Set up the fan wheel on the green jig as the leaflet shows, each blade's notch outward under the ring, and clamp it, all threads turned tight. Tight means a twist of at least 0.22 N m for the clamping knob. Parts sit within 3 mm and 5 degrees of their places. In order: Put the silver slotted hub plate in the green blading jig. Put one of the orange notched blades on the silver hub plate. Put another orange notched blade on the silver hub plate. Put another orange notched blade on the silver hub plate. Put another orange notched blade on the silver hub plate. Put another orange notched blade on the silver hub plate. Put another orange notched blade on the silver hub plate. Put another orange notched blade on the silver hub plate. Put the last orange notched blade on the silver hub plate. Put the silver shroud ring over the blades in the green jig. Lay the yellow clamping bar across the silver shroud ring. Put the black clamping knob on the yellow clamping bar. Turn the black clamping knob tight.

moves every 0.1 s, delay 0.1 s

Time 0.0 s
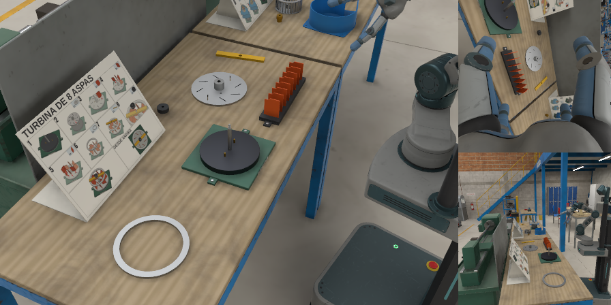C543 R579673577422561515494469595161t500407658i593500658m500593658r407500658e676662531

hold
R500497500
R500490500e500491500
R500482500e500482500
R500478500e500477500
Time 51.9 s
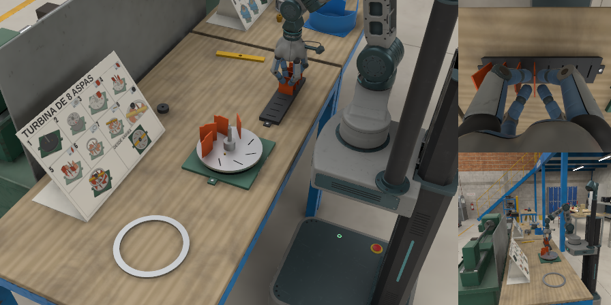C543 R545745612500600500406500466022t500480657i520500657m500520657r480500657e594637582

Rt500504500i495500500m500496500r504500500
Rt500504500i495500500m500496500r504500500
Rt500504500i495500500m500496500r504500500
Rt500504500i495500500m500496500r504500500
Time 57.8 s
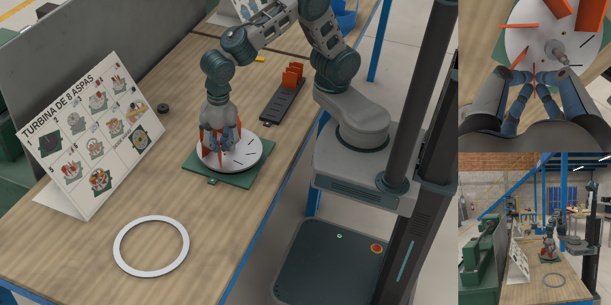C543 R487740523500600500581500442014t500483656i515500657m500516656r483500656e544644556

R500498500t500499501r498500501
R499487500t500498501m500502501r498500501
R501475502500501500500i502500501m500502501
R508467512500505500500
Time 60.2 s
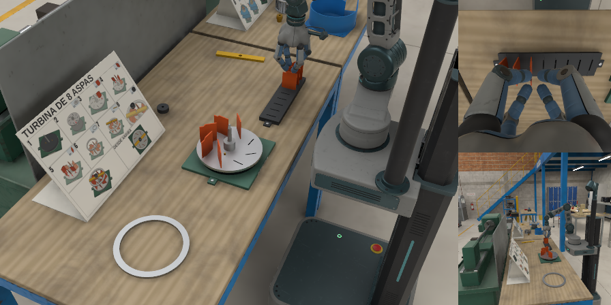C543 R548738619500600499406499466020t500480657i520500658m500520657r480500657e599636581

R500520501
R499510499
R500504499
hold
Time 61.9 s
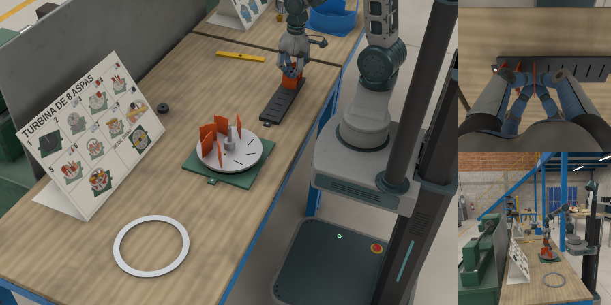C543 R548743619500600500406500465004t500488656i511500657m500511657r488500656e596637583

R492448485500495500500r519500488
R486449472500483499500
R480457460500470499500
R475470451500459499500
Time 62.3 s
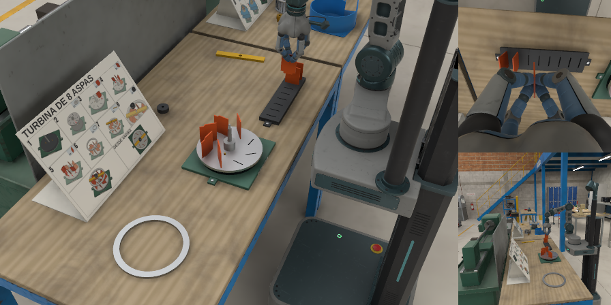C543 R545723613500600500411500455004t500488656i511500657m500511657r488500656e603636576

R474481447500453500500
R474490446499451500500
R474496448499451499500
R475499450499450499500
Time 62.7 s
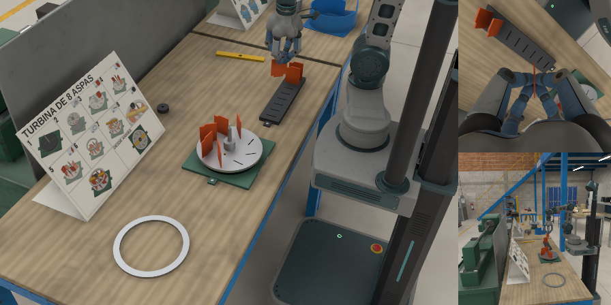C543 R535713592500600501455500410004t500488656i511500657m500511657r488500656e604636575

R476500452499450500500
R477499453499450500500
R477499454500451500500
R477500453500451500500
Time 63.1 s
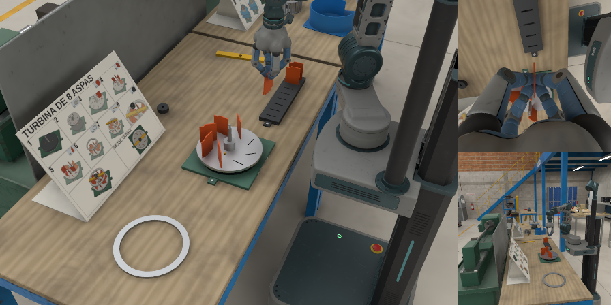C543 R524713571500600500527500404004t500488656i511500657m500511657r488500656e595636578

R477500452499451500500
R476500450499451500500
R474500448499451501500
R473500445499453501500
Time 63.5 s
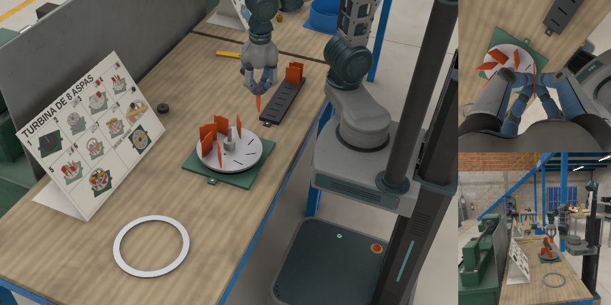C543 R514713551501600500584500446004t500488656i511500657m500511657r488500656e580636575

R472502444500457500500
R474513448500465500500e460508472
R479528456499475501500
R489542475499487501500
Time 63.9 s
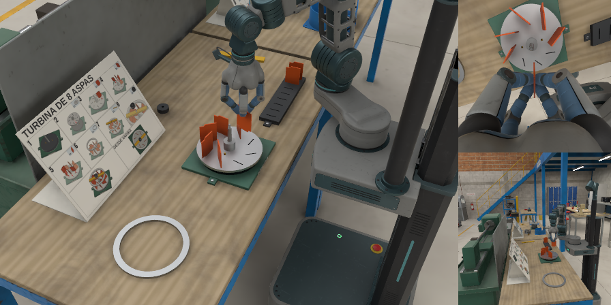C543 R502715527501600501600499507004t500488656i511500657m500511657r488500656e562637565

R495549491
R499542500499500501500
R501528503
R501514502
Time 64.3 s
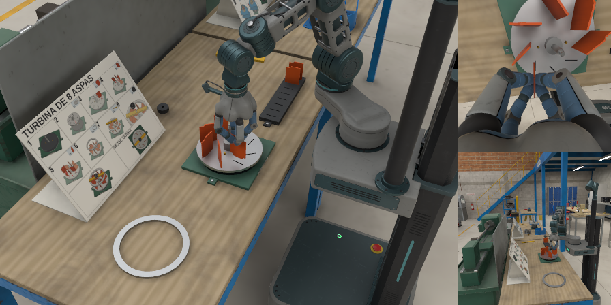C543 R499733521501600501598499519004t500488656i511500657m500511657r488500656e554641558

hold
hold
hold
hold
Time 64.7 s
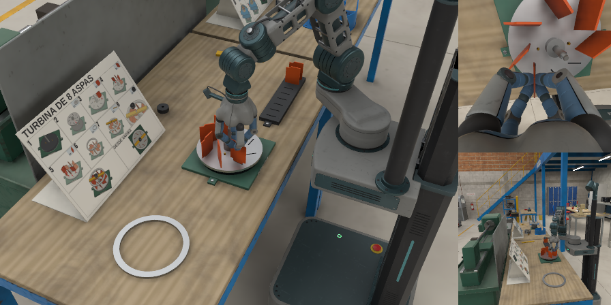C543 R499737521500600500598500519004t500488656i511500657m500511657r488500656e553641558

R500500502
R500501503
hold
R500501501
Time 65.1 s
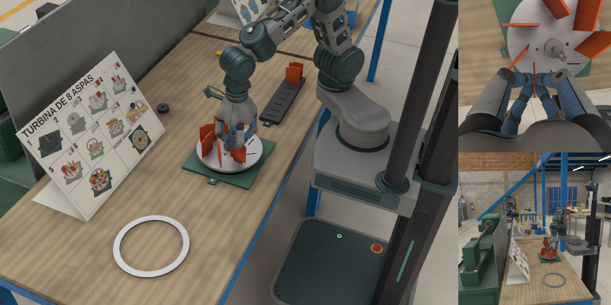C543 R499737522500600500598500518004t500488656i511500657m500511657r488500656e553641559

R500503500
R500504500t500511494i480499488m500479487r519499488
R500504500
R500504500
